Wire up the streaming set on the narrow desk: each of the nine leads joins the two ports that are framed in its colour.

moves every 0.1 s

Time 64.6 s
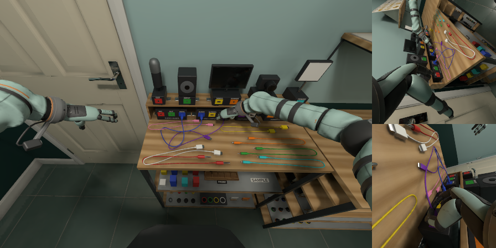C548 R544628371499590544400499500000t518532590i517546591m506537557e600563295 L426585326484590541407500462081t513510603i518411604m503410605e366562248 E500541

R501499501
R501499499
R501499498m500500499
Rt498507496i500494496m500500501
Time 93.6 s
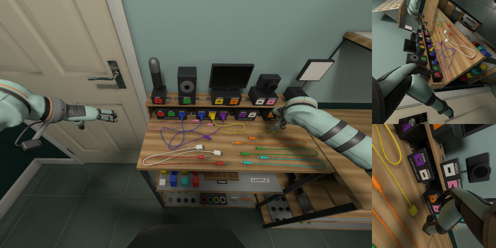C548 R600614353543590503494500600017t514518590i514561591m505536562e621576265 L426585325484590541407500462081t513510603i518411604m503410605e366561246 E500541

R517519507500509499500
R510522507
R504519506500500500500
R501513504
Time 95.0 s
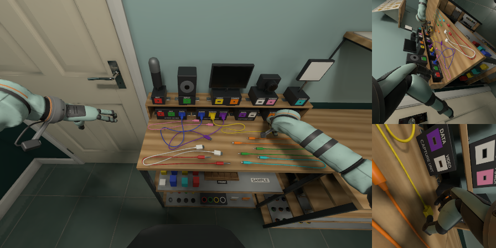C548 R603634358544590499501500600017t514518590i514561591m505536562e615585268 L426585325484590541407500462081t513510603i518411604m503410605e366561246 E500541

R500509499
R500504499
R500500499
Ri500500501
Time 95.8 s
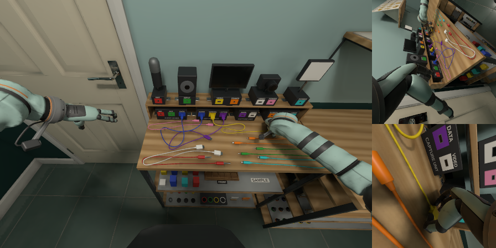C548 R603636358544590500501500600013t514522590i514558591m505536562e615587268 L426585325484590541407500462081t513510603i518411604m503410605e366561246 E500541

Ri501495500
hold
Rt500502500i500496501
Ri500496500
Rt500499500i500499500
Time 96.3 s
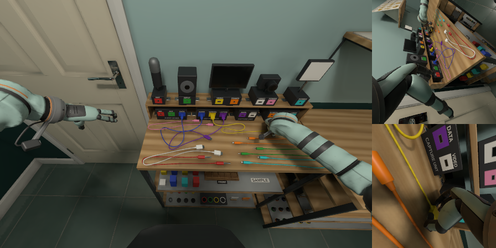C548 R603636358544590500501500600009t514524591i515554591m505536562e615587268 L426585325484590541407500462081t513510603i518411604m503410605e366561246 E500541

Rt500502499i500497499m500500499
Rt501504498i501495498m500500497
Rt501505498
Rt501506498i501494498m500500497
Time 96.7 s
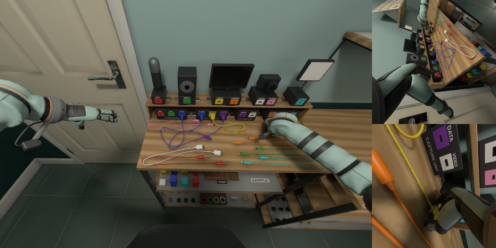C548 R603637358544590500501500600008t515524590i515553591m506537560e614587268 L426585325484590541407500462081t513510603i518411604m503410605e366561246 E500541

Rm500500497
hold
Rm500500497
hold
R500498499t501508497i502491497m500500498
R500491499t501516492i503484491m500501499
R500481499t503524485i505477484m500501499
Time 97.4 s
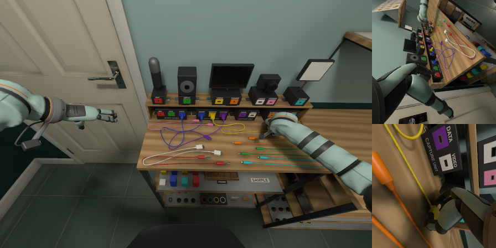C548 R603636358544590499501500600007t515525590i515553591m506537555e615586268 L426585325484590541407500462081t513510603i518411604m503410605e366561246 E500541

R497470498500499500500t502521488i503480487m500501498
R493462496500496500500t502518491i502483490m500500498
R489458495500489500500t502514494i502486493m500500498
R486458494500481500500t502516492i502484491
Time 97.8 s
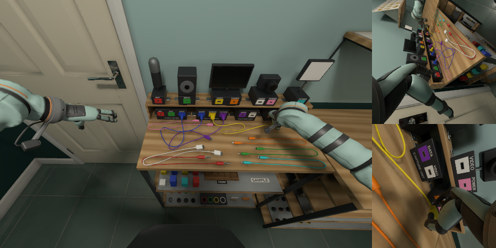C548 R600621357544590503493500600007t514525591i516553592m506537553e618580267 L426585325484590541407500462081t513510603i518411604m503410605e366561246 E500541

R484457494500476500500t502519489i502482488
R482457493500475501500t503521488i500480486
R477460493500475501500t504523486i501478484
R471465493499475500500t505526484i504476482
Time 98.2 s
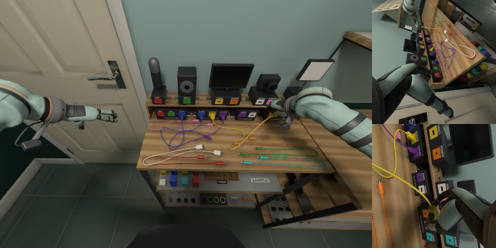C548 R591603355540590519458500591007t514525591i515553592m506538552e624569264 L426585325484590541407500462081t513510603i518411604m503410605e366561246 E500541

R464473494499475500500t504526483
R459482495500475501500
R457490495500475501500t503526482
R456496495500475501500
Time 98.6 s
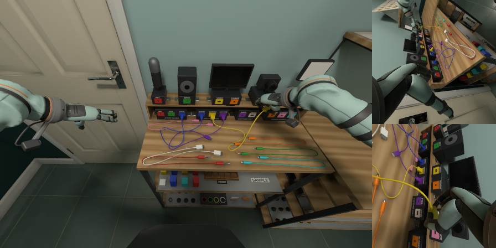C548 R574595353531590532427500569007t515525591i515552592m506538552e623566267 L426585325484590541407500462081t513510603i518411604m503410605e366561246 E500541

R455500496500475501500
R455503498500475501500
R457506501500475500500
R458510504500476500500t502524484i505478483
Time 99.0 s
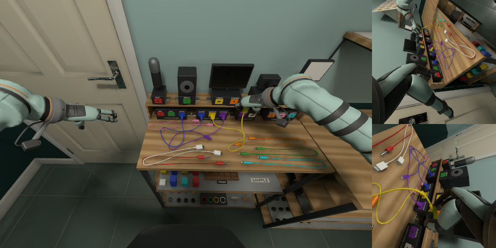C548 R554597353517590541407501537007t516525591i515553592m506538552e617571275 L426585325484590541407500462081t513510603i518411604m503410605e366561246 E500541

R462514507500477501500t502525483
R467516510500479501500t502526482i506476481
R473514513500483500500
R479512515500488500500
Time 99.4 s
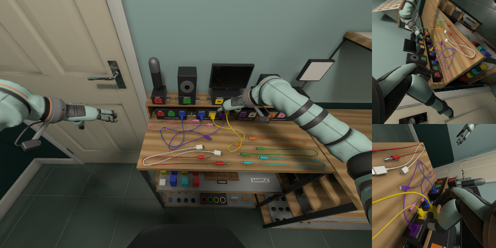C548 R540603356504590543400500509007t516525591i515553592m506538552e606577284 L426585325484590541407500462081t513510603i518411604m503410605e366561246 E500541

R488507517501493500500
R496501519501498500500
R500499516
R500498510
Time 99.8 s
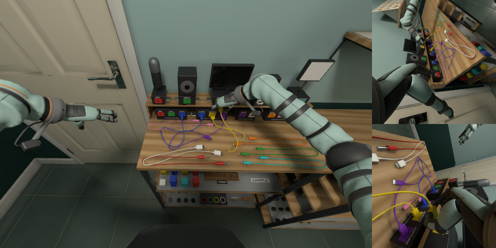C548 R535606365500590543400500500007t516525591i515553592m506538552e599578289 L426585325484590541407500462081t513510603i518411604m503410605e366561246 E500541

R501498504t501524484i505478483
Rt501521487i505481486m500501499
Rt500516490i503484490
Rt500512493i503487493
